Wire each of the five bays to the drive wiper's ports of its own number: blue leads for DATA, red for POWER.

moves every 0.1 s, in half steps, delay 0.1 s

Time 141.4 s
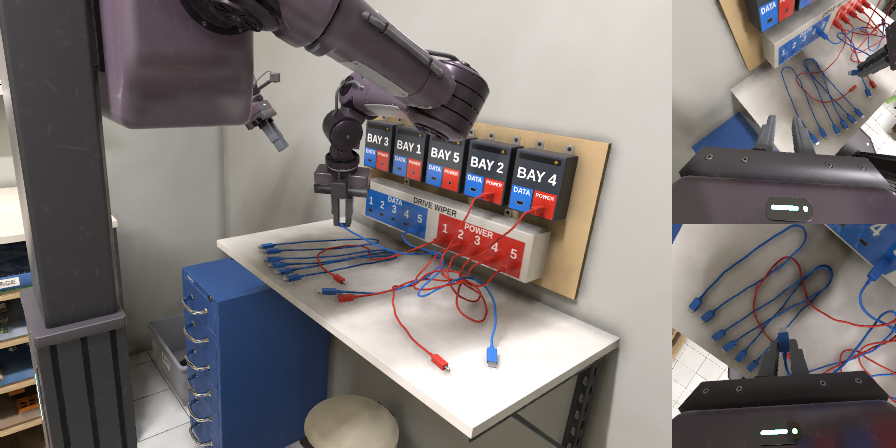C519 R507583508507597525597499476015e537510425 L467555567561579492487500401023e361473541

R535498517511554496500e485518509
R538502519515552491500
R540508526521548486500
R541516532524542478500
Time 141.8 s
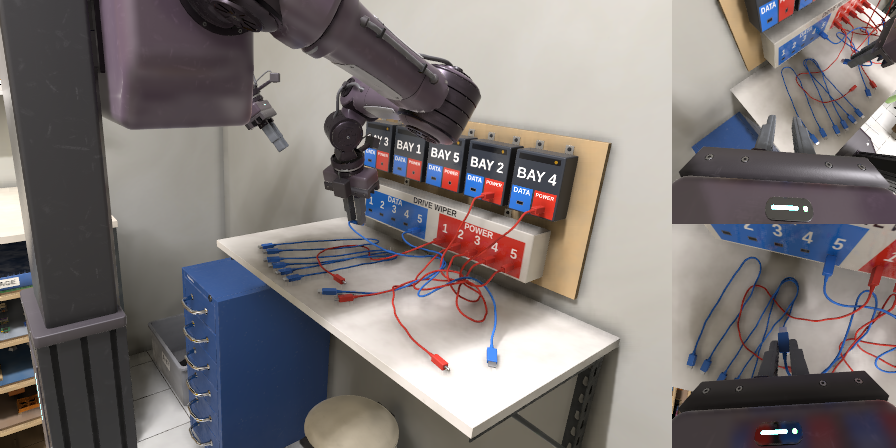C519 R515583513522594528579500439014e535512428 L467555567561579492487500401023e361473541

R542524537525534474500
R541526539525526474500
R534522529519516479500
R521516516513508487500
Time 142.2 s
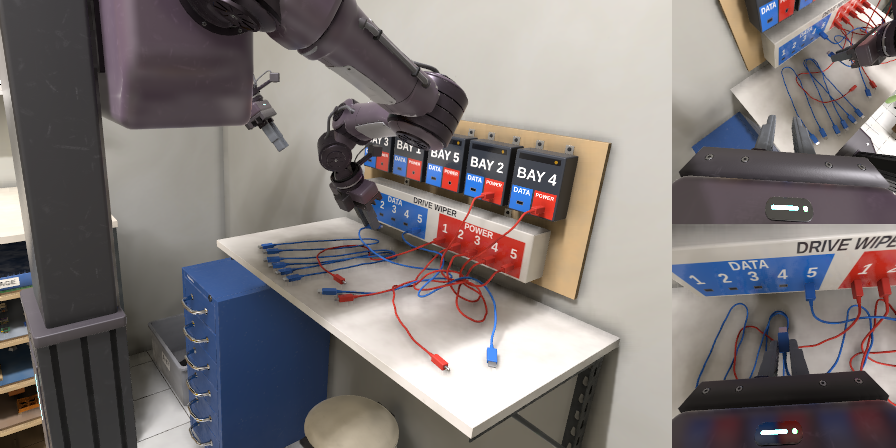C519 R524589522545582535562499422014e532514430 L467555568561579492487500401023e361473541

R509506507
R504500501
hold
hold
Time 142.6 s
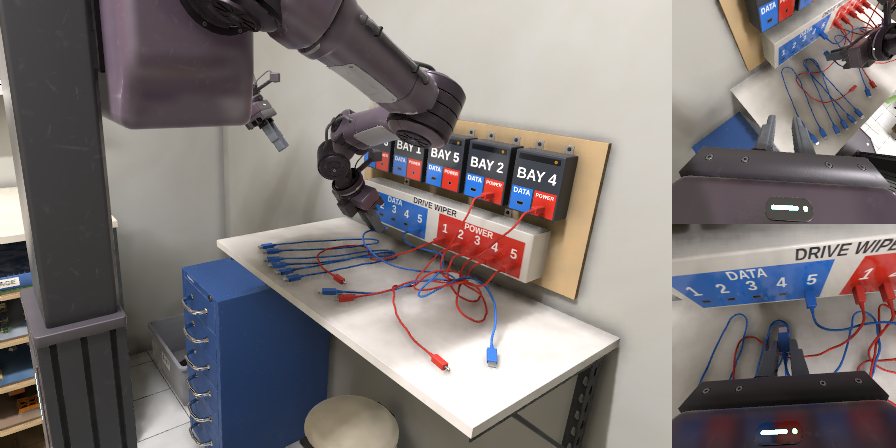C519 R527591524549579537560500420014e531514431 L467554567561579492487500401023e361473541

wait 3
R521498509497500498500e495488516
R541498519495500496500e493482525
R543498526e493482525
R539498525
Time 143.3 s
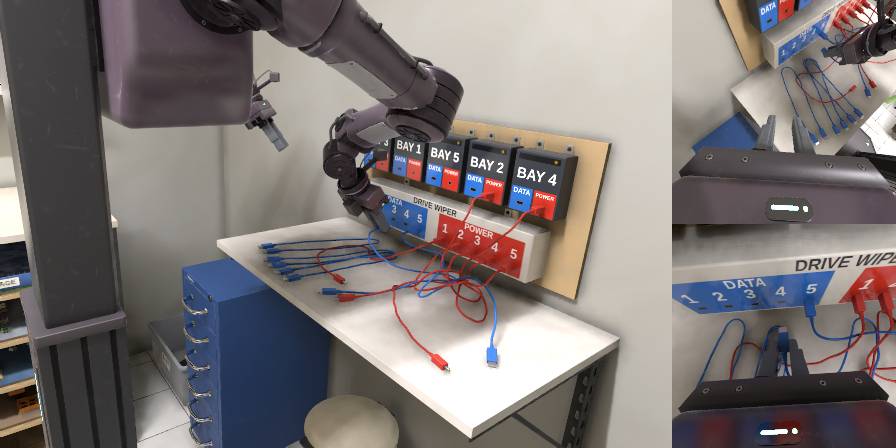C519 R531591526551579536560497420014e531512434 L467554567561579492487500401023e361473541

R530498520
R522498514500500500500
R517496511
R514496508
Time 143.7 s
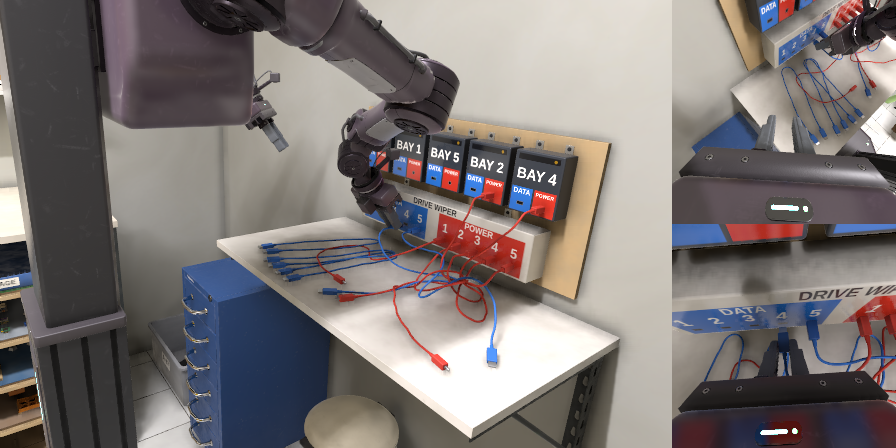C519 R538591531551579535560497420014e530510437 L467555568561579492487500401023e361473541

R512498507
R515500509
R519500512
R522500514
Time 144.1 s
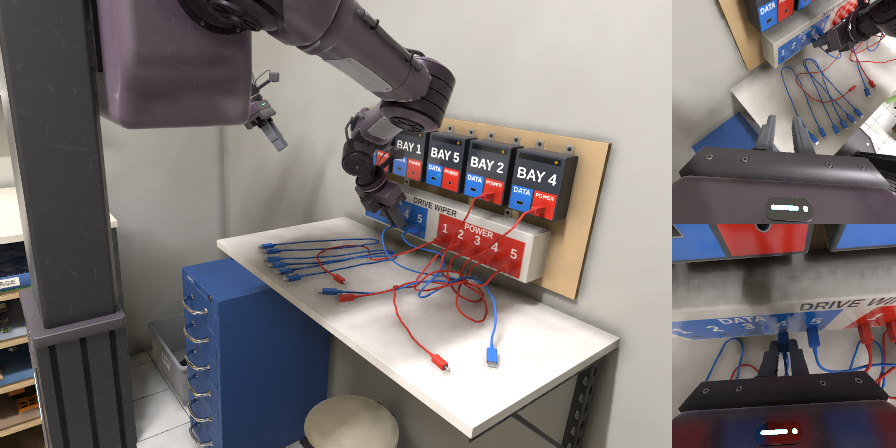C519 R540591532550579535560497420014e529509438 L467554567561579492487500401023e361473541

hold
R517500508
hold
hold
R519500512
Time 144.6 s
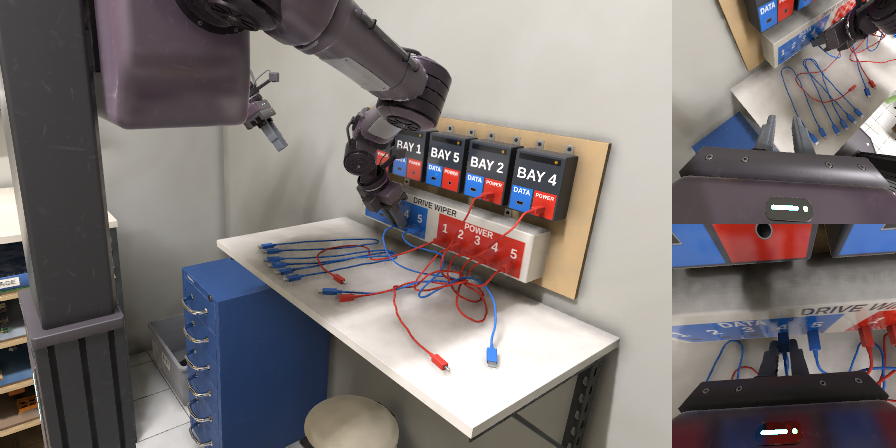C519 R541591533550580534561496420014e528509439 L467554567561579492487500401023e361473541

R520500513
R522500514
R520500513
R511500506
